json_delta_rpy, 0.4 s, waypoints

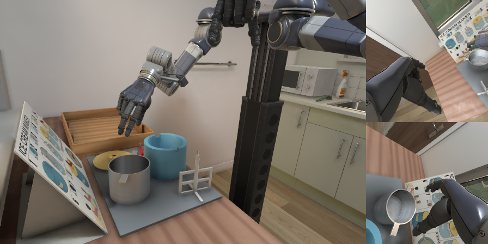R 567 94 223, 29 -11 -95, 63 77 11, 96, tips 15 -12 123, 24 105 124, 6 106 125, -10 40 67, -21 39 60. L 440 345 470, 0 0 -100, -100 0 0, 72, tips 15 12 123, 15 -105 124, 6 -44 74, -10 -40 66, -21 -39 60. Base. Camera 772 688 445, -51 -80 -31, -85 52 5

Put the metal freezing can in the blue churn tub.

{"right": {"position": {"x": -37.1, "y": -2.7, "z": -38.7}, "rotation": {"roll": 3.0, "pitch": 6.7, "yaw": 1.5}, "thumb": {"thumb_x": -0.2, "thumb_y": 0.3, "thumb_z": 0.1}, "index": {"index_x": -0.8, "index_y": 0.2, "index_z": -0.1}, "ring": {"ring_x": -0.1, "ring_y": 0.1, "ring_z": 0.8}, "little": {"little_x": 0.2, "little_y": 0.0, "little_z": -0.2}}, "left": {"position": {"x": 0.1, "y": -0.3, "z": -0.2}, "rotation": {"roll": 0.1, "pitch": -0.1, "yaw": 0.0}, "grip": 0.74, "thumb": {"thumb_x": 0.0, "thumb_y": -0.3, "thumb_z": 0.1}, "index": {"index_x": 0.3, "index_y": -0.2, "index_z": 0.5}, "middle": {"middle_x": 0.1, "middle_y": 0.1, "middle_z": -0.3}, "ring": {"ring_x": -0.1, "ring_y": 0.0, "ring_z": -0.2}, "little": {"little_x": 0.2, "little_y": -0.2, "little_z": -0.3}}, "base": {"forward": -0.1, "left": 0.0, "turn_left": 0.0}}
